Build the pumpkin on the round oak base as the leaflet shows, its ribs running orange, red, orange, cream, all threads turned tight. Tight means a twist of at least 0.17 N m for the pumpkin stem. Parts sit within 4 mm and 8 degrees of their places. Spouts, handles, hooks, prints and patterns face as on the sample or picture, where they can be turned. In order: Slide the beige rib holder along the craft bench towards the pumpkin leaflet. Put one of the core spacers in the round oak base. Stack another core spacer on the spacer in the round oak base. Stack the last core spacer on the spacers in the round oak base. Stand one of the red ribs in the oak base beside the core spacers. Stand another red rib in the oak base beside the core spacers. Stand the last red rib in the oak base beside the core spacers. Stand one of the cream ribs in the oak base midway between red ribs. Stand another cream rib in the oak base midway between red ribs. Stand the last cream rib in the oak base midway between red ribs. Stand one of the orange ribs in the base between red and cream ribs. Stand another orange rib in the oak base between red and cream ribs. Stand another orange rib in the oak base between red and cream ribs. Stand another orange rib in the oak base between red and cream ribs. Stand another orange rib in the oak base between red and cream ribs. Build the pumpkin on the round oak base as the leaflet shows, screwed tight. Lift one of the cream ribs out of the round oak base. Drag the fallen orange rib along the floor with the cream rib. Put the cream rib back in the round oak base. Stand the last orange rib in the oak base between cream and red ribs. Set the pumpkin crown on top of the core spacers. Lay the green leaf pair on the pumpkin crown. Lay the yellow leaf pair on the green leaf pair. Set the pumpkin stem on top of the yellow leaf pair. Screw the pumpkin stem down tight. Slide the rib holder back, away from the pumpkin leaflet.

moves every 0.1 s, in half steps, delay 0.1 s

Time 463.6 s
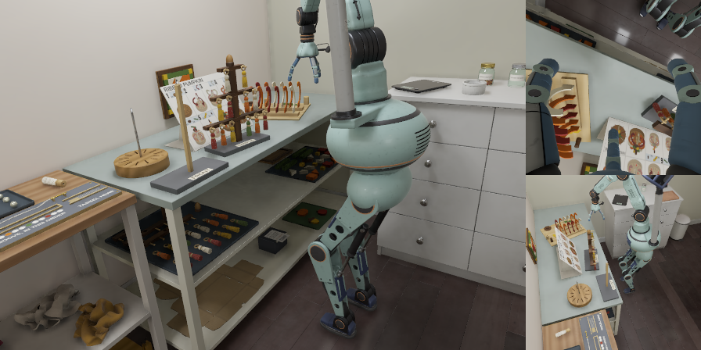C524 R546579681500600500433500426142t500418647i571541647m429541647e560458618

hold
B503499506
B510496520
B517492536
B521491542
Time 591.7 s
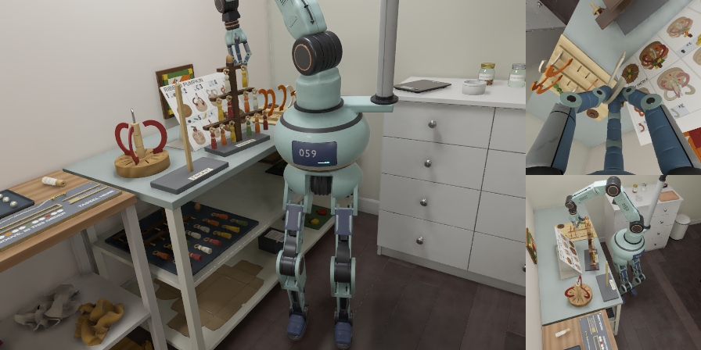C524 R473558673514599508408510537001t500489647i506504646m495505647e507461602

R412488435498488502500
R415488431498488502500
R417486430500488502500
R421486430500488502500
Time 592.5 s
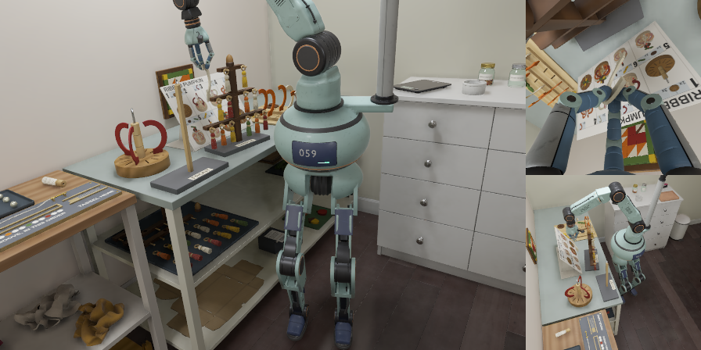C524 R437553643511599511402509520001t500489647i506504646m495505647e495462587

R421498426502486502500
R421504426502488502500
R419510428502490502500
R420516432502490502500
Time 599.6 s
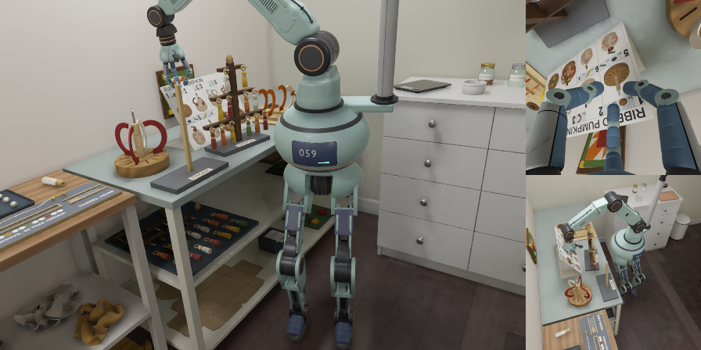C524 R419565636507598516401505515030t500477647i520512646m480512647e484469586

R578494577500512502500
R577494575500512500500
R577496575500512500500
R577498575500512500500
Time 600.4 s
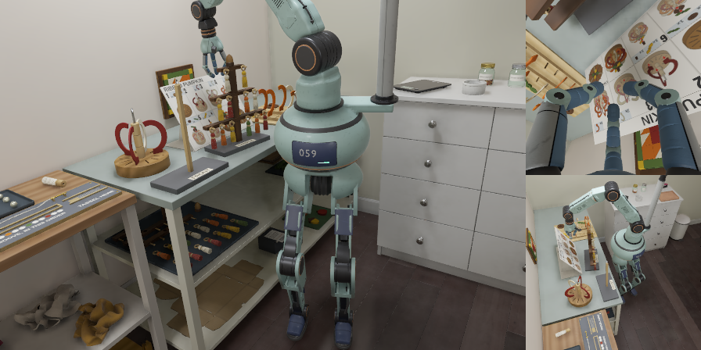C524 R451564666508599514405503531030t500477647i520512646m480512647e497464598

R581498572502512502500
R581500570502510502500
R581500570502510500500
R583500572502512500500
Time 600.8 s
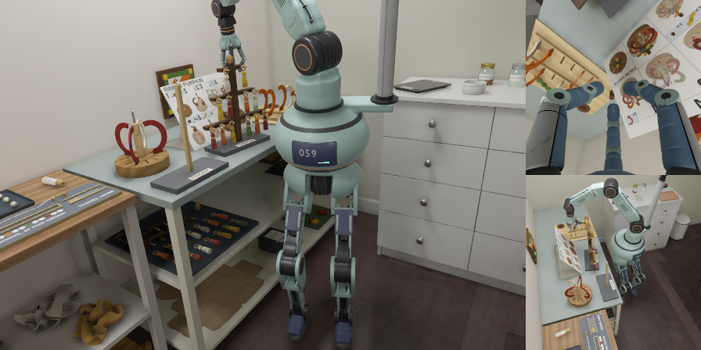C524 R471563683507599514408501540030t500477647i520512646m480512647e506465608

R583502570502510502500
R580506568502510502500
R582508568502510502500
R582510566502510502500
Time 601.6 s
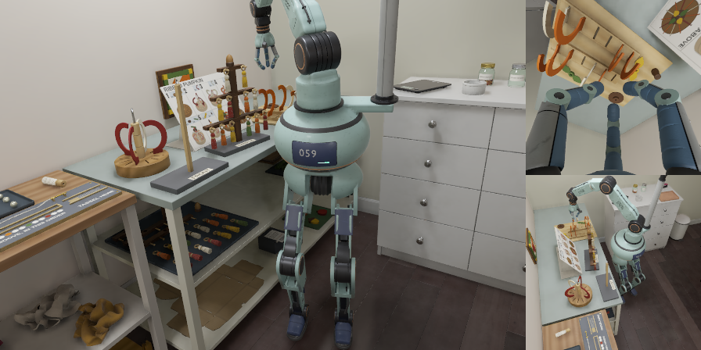C524 R505567712506599516415497552030t500477647i520512646m480512647e520471625

R575542561502506502500
R567550554
R553554543502502500500
R536554530
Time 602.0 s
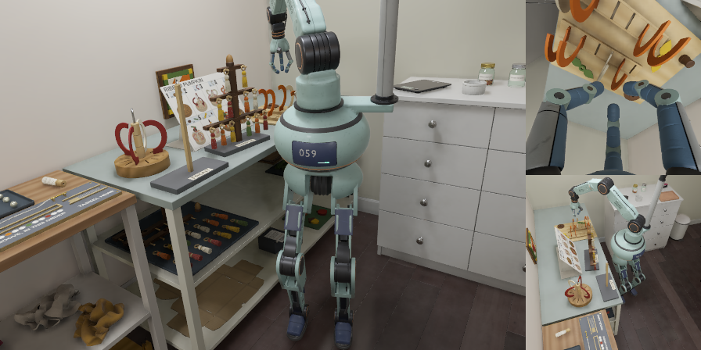C524 R521575725506599516417496556030t500477647i520512646m480512647e527480636

R519546517
R507534507
R500518502
hold
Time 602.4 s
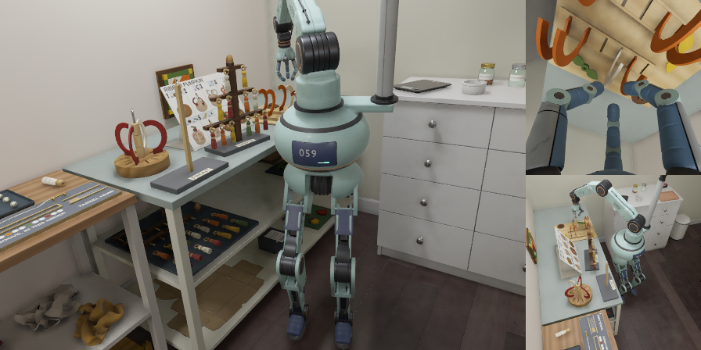C524 R526585729507598516417496556030t500477647i520512646m480512647e529486641

hold
R500500498
R502512498
R502524500
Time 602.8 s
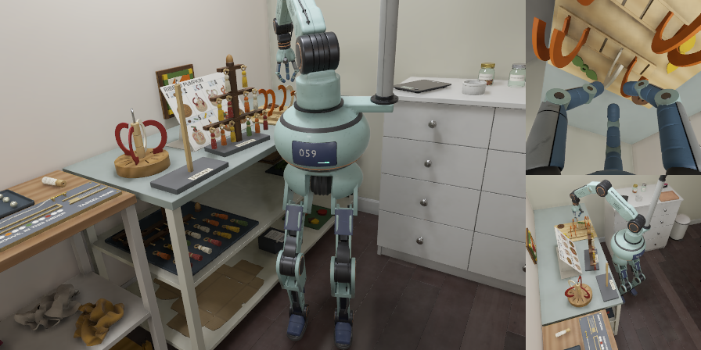C524 R526586729507598517417496556030t500477647i520512646m480512647e529487641

R502532502
R503534504
R502532502
R500524502
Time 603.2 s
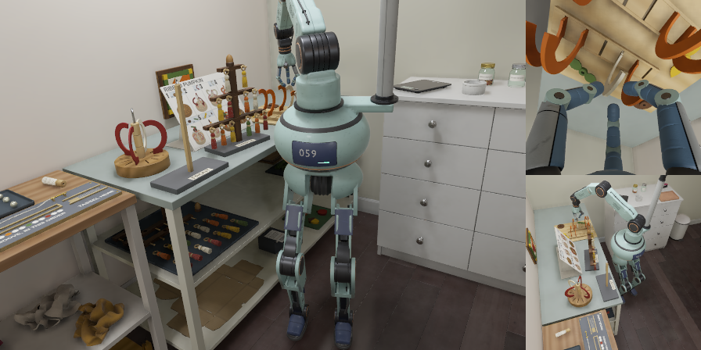C524 R527592729507598516417496556030t500477647i520512646m480512647e529489643

R500512500
hold
hold
R500500500t500506500i496498500m505497500
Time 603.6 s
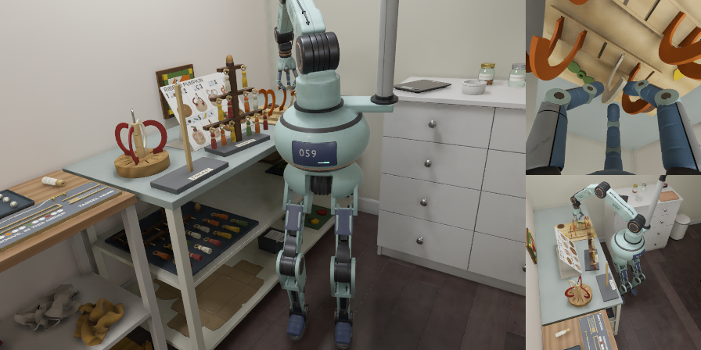C524 R527595729507598517417496556030t500477647i520512646m480512647e529491644

hold
Rt500506500i496498500m505497500
Rt500506500i496497500m505497500
Rt500506500i496497500m505497500
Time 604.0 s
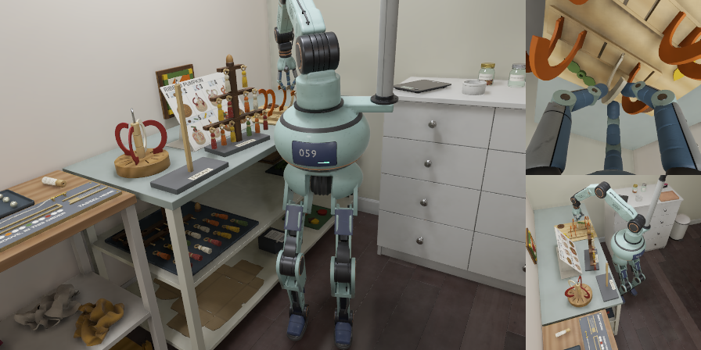C524 R527596729507598517417496556018t500485647i516509647m485508647e529491644

Rt500506500i496497500m505497500
Rt500506500i496498500m505497500
Rt500501499i496498500m501499499
Ri495497500
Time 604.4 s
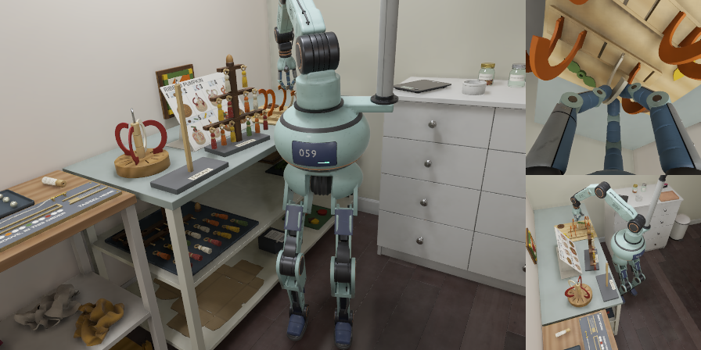C524 R527595729507598517417496556010t500489648i512508647m489507648e529491644

Ri495496500
Ri495496499
Ri494496499
Rt500507497i491494494m508496496
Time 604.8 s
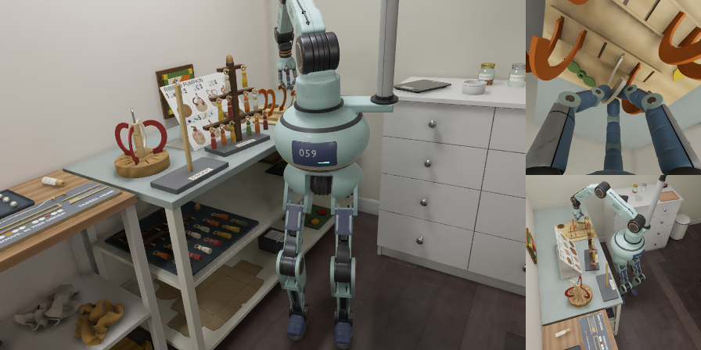C524 R527596729507598517417496556008t500487647i508506648m489506647e529491644

Rt500514493i484490489m515491491
R500498500t500519489i480487483m520488486
R500492500i482487485m517489488
R500486500i482487485
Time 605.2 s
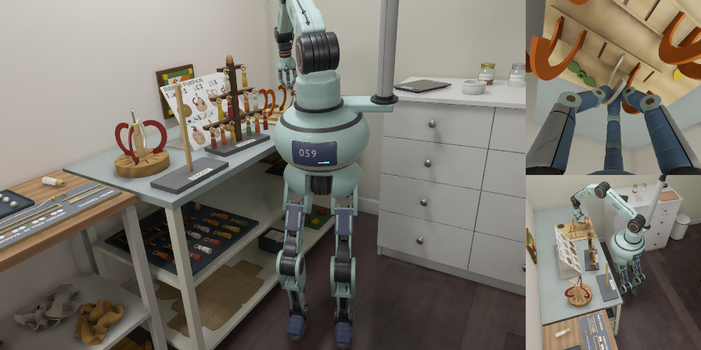C524 R527595729507598517417496556001t500489646i505505646m493505644e529491644

R500478500i482487486m517489488
R502474500500502500500
R502474500
R500478500
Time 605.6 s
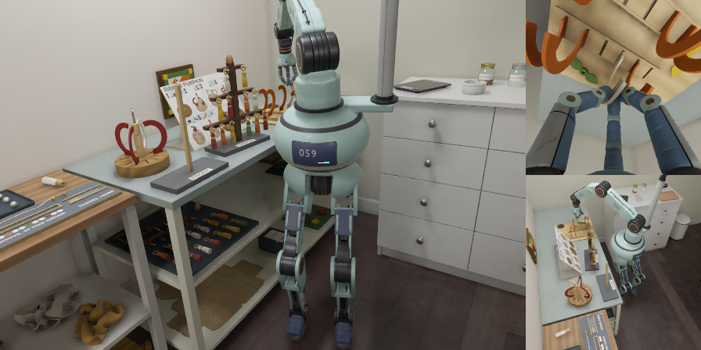C524 R527590729507598517418496557001t500489646i505505646m493505644e529489643

R500488500
hold
hold
R497484496500498500500
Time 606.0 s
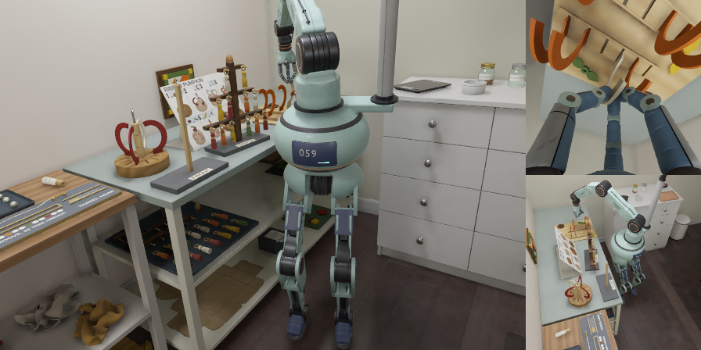C524 R527588729507598517418496557001t500489646i505505646m493505644e529488642

R494464489500496500500i483487486
R486446472498490498500
R479434455495484497500
R468428441493478497500i482487485
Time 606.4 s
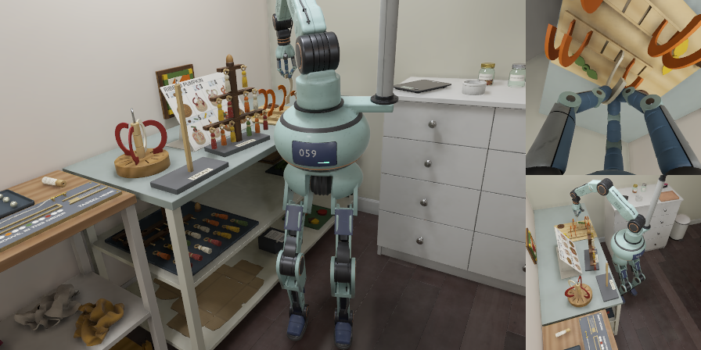C524 R524578724507599516414498551000t500489646i504504646m494505644e528480636

R461426432493474497500
R454430429493472497500
R450434428492470500500
R444440429492470500500
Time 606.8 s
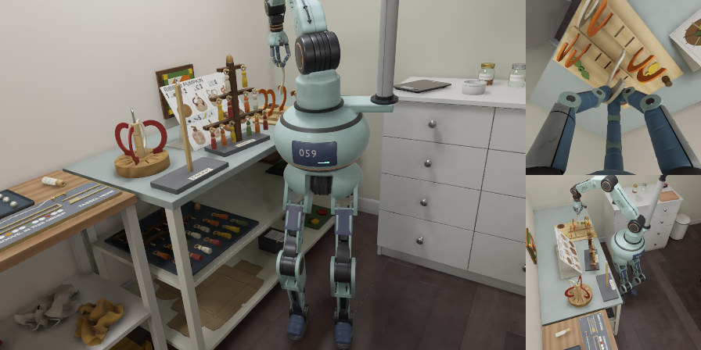C524 R516564710506599513406501535000t500489646i504504645m494505644e526470625

R437444429492468500500
R430450430494466501500
R426456433494464501500
R420464436494464501500
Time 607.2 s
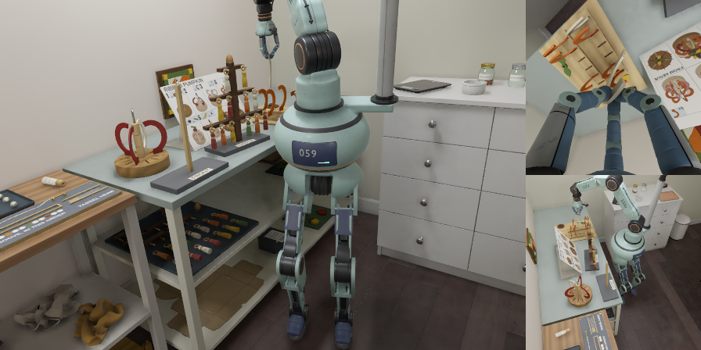C524 R500552693503599510400502507000t500489646i504504645m494505644e521460609

R415470439494464503500
R413476441495464505500
R412480444497464505500
R410484444497464505500
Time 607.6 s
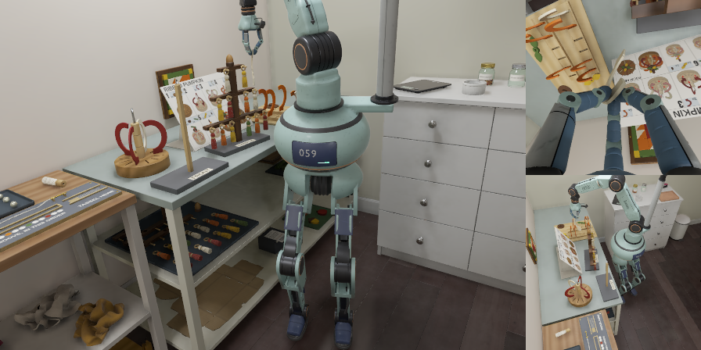C524 R484547682499600508401500483000t500489646i504504645m494505644e517458602

R408486444497464505500
R408488444499466506500
R408490444499466506500
R408492444499466506500
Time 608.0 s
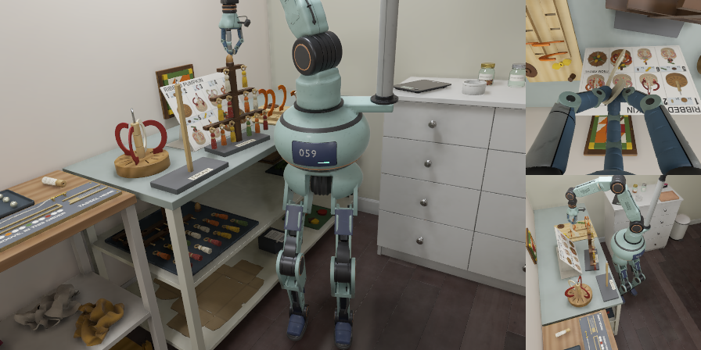C524 R461543668493600506411497455000t500489646i504504645m494505644e510457595

R408494442499466506500
R411494442501466506500
R409492438501466506500
R413492437501468506500
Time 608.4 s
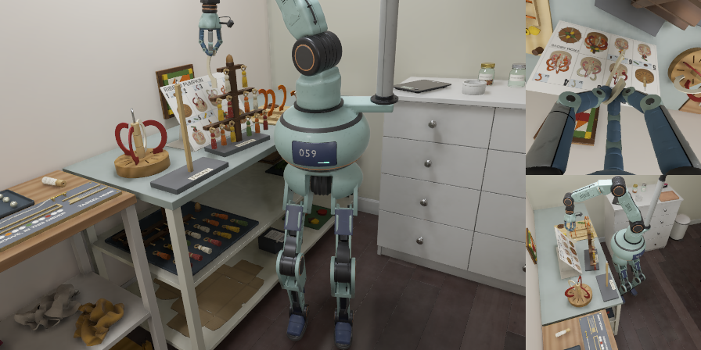C524 R441542655489599504425494434000t500489646i504504645m494505644e504458590

R415494437501468506500
R414494435501468506500
R416494433501468504500
R415494431501468504500
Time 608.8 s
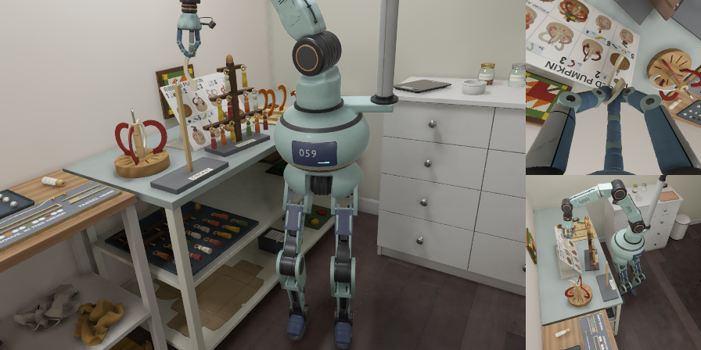C524 R422540641485599502444493418000t500489646i504504645m494505644e497460586

R417492430501468506500
R419494428501468506500
R421496428503470506500
R421498428503470506500
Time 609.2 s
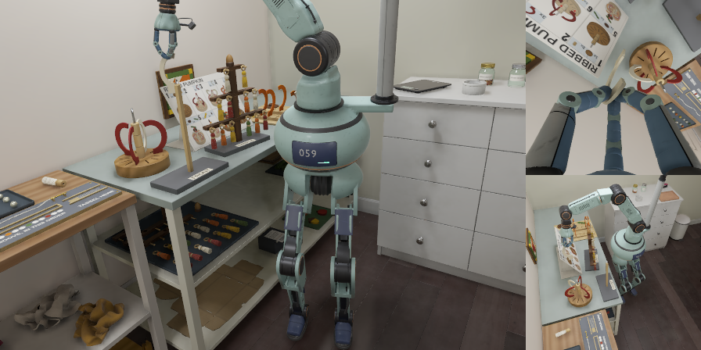C524 R404539625482598500465494407000t500489646i504504645m494505644e490464583

R422498423501468506500
R424500423503468504500
R424502423503468504500
R426508423503466506500
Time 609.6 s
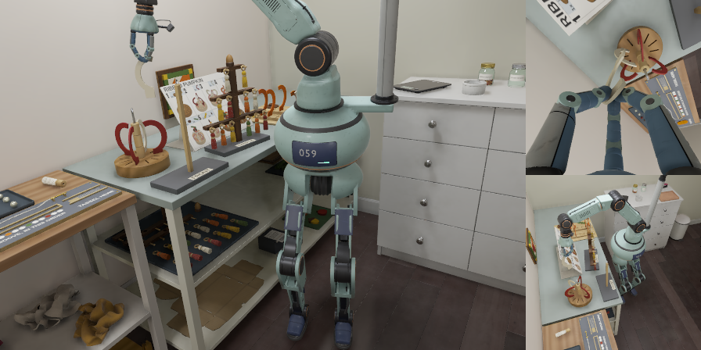C524 R387539608480598498488495401000t500489646i504504645m494505644e480470578

R430514422503466506500
R432520421505464503500
R436528423505464503500
R447542427505464503500
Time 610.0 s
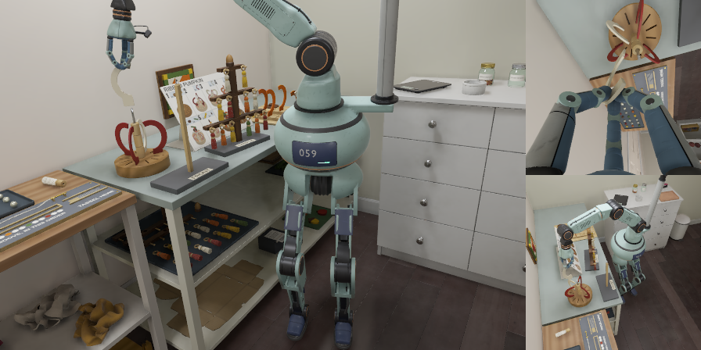C524 R374542593479598496512498401000t500489646i504504645m494505644e472477575

R459556433505464503500
R472572440506464501500
R486588450506464499500
R501596461506468499500
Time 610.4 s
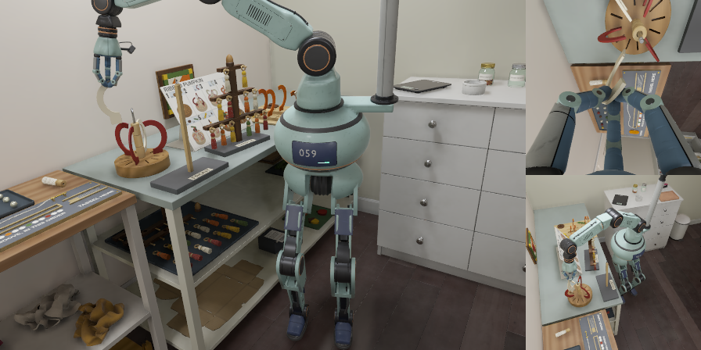C524 R366558578480598494541503409000t500489646i504504645m494505644e463488569

R509600474506474497500
R513590485504484497500
R511576494502490500500
R508556498
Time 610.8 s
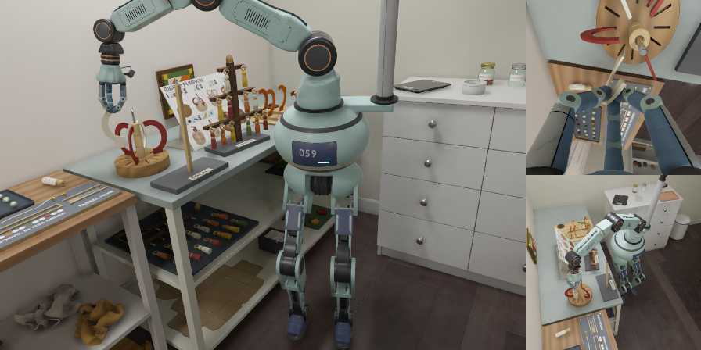C524 R368578574483598495554505416000t500489646i504504645m494505644e461492566

R504538499
R500520500
hold
R500500502
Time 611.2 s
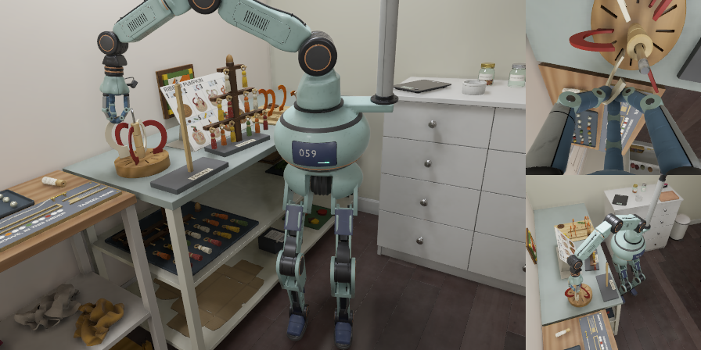C524 R368583574482598495554505416000t500489646i504504645m494505644e460493566

hold
R500500500
R500504500
R500508500
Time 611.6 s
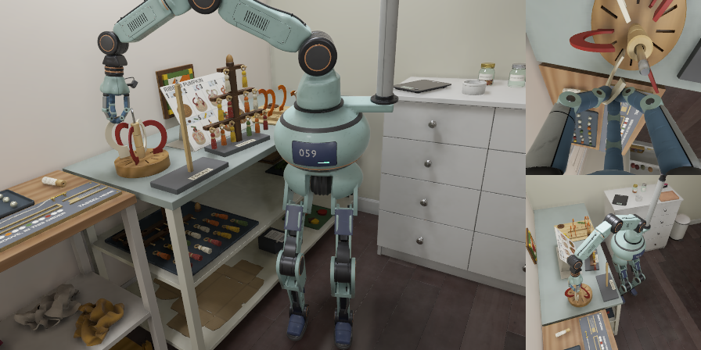C524 R368584574482598495554505416000t500489646i504504645m494505644e460493566

R500510500498500502500
R500508500
R498508500
R498510500498500502500
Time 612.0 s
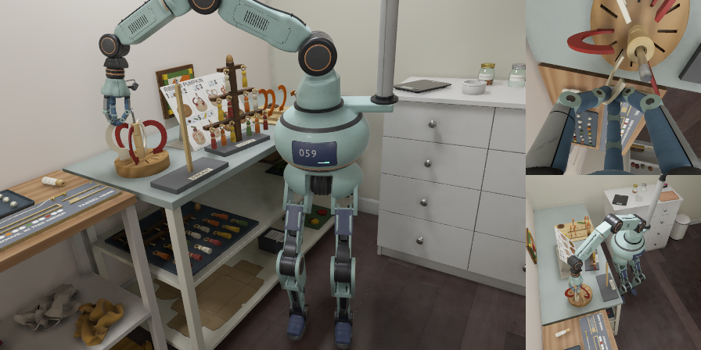C524 R368585574481598494554505416000t500489646i504504645m494505644e460493566

R500510500
R500510500
R500510500
R500512500
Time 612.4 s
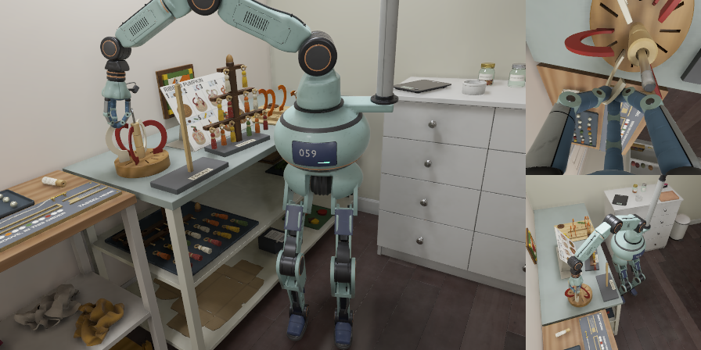C524 R368588574480598493554505416000t500489646i504504645m494505644e459494567

R500512500
R500512500
R502510500
R502510500
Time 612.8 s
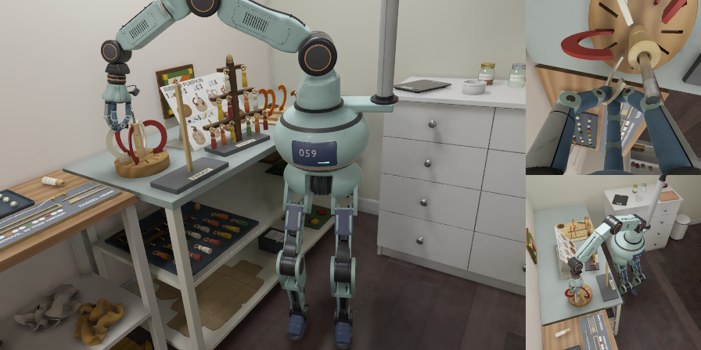C524 R368590574480598493554505416000t500489646i504504645m494505644e459495567

R500510500
R500512500
R500510500
R500510500
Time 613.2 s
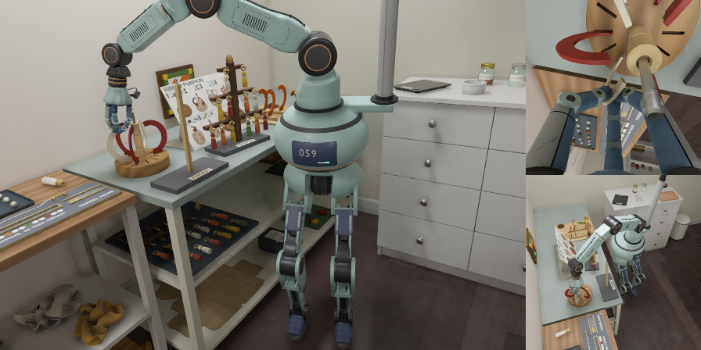C524 R368592574480598493554505416000t500489646i504504645m494505644e459496567

R500500500
hold
hold
hold
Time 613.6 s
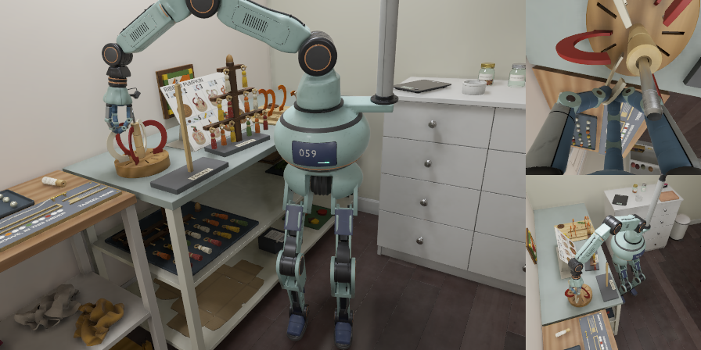C524 R368592574480598493554505416000t500489646i504504645m494505644e459496567

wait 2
Rt500509496i490493494m509494495
Rt500500501i499500500m501500500
Rt500498500i502501500m498501500
Rt500497499i503502499m497501499
Ri502501499m498501499
Rm499500500
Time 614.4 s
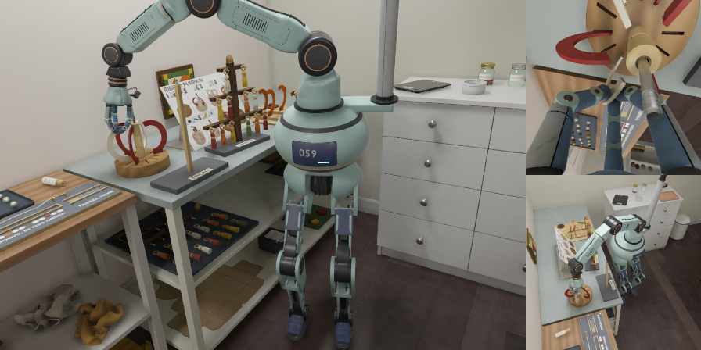C524 R368592574480598493554505416006t500486646i507506646m492506644e459496567

Ri502501500
Ri504501500m498501501
Ri505501501m497501502
hold
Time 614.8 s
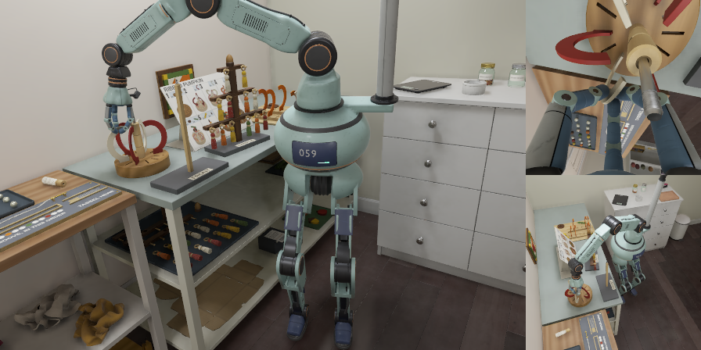C524 R368592574480598493554505416011t500485646i511507645m490507645e459496567

R500490500m497501501
R502476502t500499501
R507458503t500492501i508504501m492504501
R513444506500502498500
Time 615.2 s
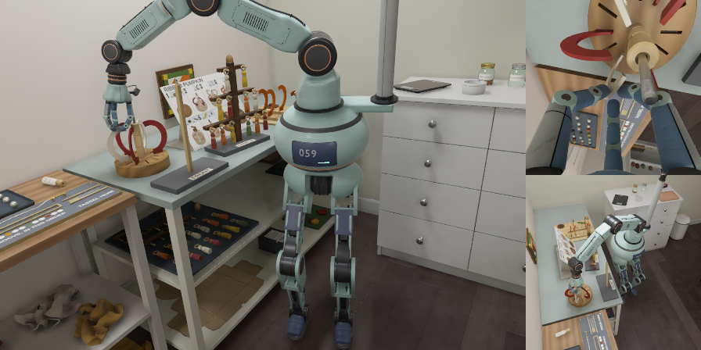C524 R368589574480598493554505416014t500484647i513508646m487508646e459495567

R522434510499508496500t500494500i506503500m494503500
R534434518497514496500
R544438528495520497500
R550442537495524495500
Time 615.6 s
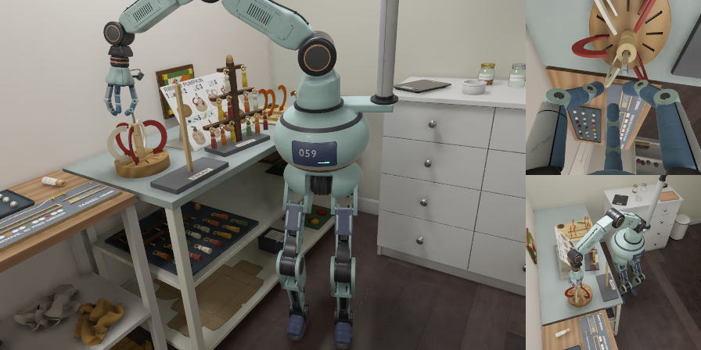C524 R376573578481598493546503411029t500477647i520511646m480511646e467482568

R554448547497528493500
R560452558496532491500
R563456565494536491500
R562460570495536493500
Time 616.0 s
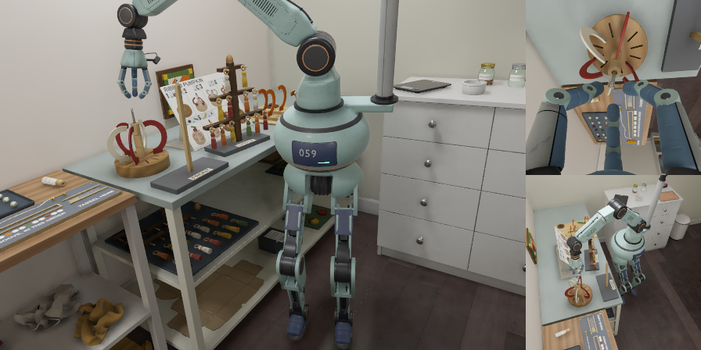C524 R389563590485599494524497403030t500477647i520511646m480511646e477473572

R563464571495536493500
R563470571496536491500
R563474571496536491500
R563476571496538491500
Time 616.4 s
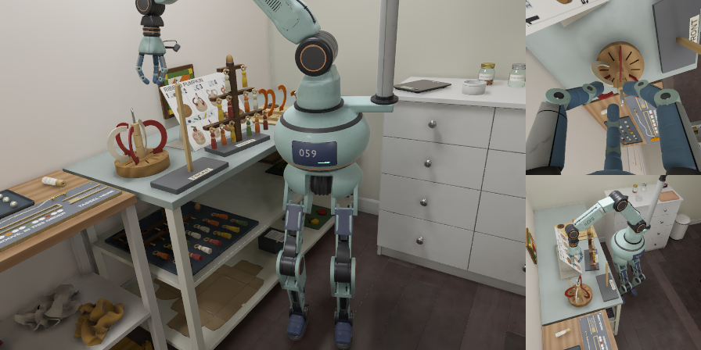C524 R403556606488599493496493400030t500477647i520511646m480511646e485466577

R563476571498538492500
R563480573498536492500
R563482571498536492500
R565484571498538492500
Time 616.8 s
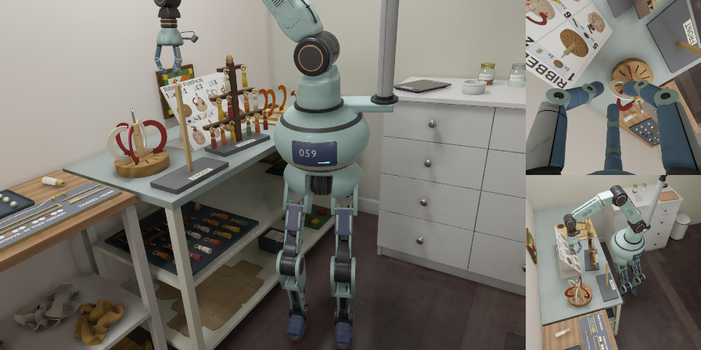C524 R417551621492599494468492406030t500477647i520511646m480511646e492463582

R566484569498536492500
R568486566498536492500
R568488566498536492500
R568488566500536492500
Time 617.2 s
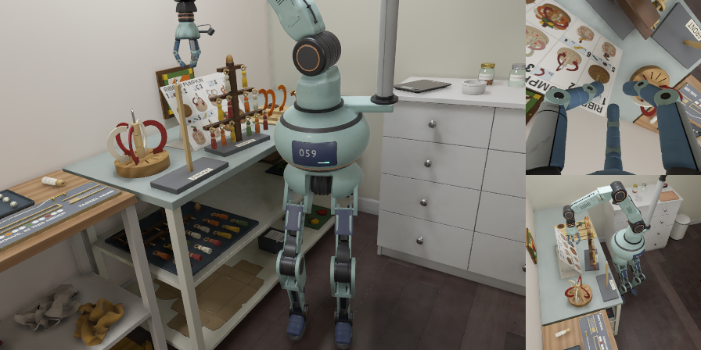C524 R431548636495600494443492418030t500477647i520511646m480511646e498460587

R572488566500538492500
R573490561500538492500
R574494559500536492500
R576496559500536492500
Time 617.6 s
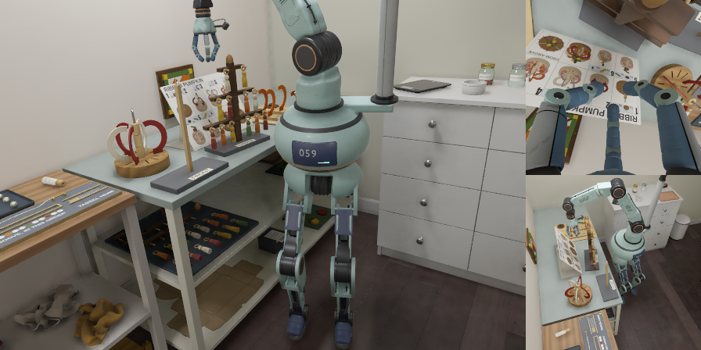C524 R445546648498600495424495435030t500477647i520511646m480511646e502459590

R576496559502538491500
R578498558502538491500
R580502556503536493500
R579504552503536493500
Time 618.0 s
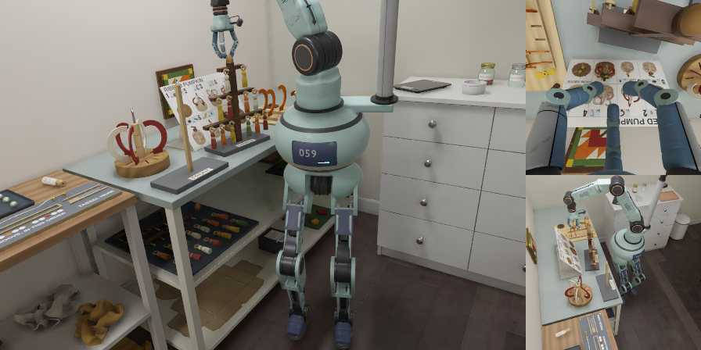C524 R463546661502600495409500459030t500477647i520511646m480511646e507458595

R583506551504538491500
R583510549504536491500
R585514549505536493500
R586520547505538493500
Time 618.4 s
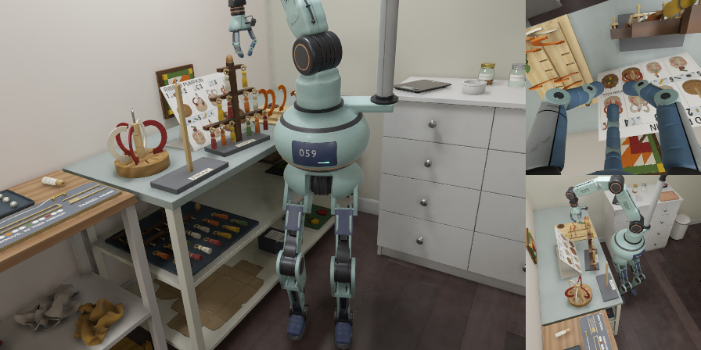C524 R483548673507600497401506489030t500477647i520511646m480511646e514458601

R588524546505538493500
R590530544505536493500
R589538542507536493500
R588544536507536493500
